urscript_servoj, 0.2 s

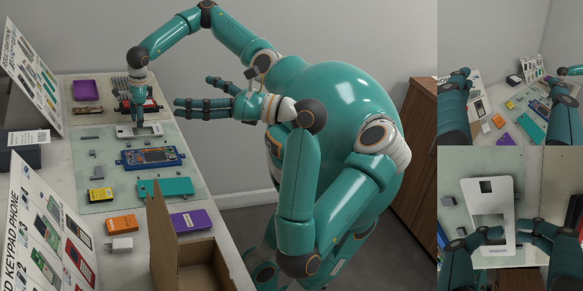R joints 53 105 -49 109 -80 70 -56, 393 -470 23, -1 1 -100, -21 -98 -1, 19, tips 0 -18 129, 12 17 131, -12 17 130. L joints 71 29 9 136 -121 87 -71, 460 61 403, 63 -78 -7, -78 -63 1, 126, tips 0 75 145, 12 -74 147, -12 -74 147. Torso joints 436. Base. Camera 876 842 846, -44 -72 -54, -88 47 10
servoj([0.9248, 1.8397, -0.8573, 1.8980, -1.3950, 1.2300, -0.9787]) # right
rq_move(217) # right
set_thumb([0.000, -0.018, 0.129]) # right
set_index([0.012, 0.017, 0.131]) # right
set_middle([-0.012, 0.017, 0.130]) # right
servoj([1.2322, 0.5002, 0.1609, 2.3809, -2.1120, 1.5127, -1.2397]) # left
rq_move(0) # left
set_thumb([0.000, 0.075, 0.145]) # left
set_index([0.012, -0.074, 0.147]) # left
set_middle([-0.012, -0.074, 0.147]) # left
set_torso([0.436])
set_base([0.000, 0.000, 0.0000])

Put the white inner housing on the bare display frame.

servoj([0.9240, 1.8398, -0.8581, 1.9008, -1.4013, 1.2291, -0.9744]) # right
set_thumb([0.000, -0.019, 0.130]) # right
set_index([0.012, 0.018, 0.131]) # right
servoj([1.2307, 0.5002, 0.1611, 2.3813, -2.1119, 1.5120, -1.2403]) # left
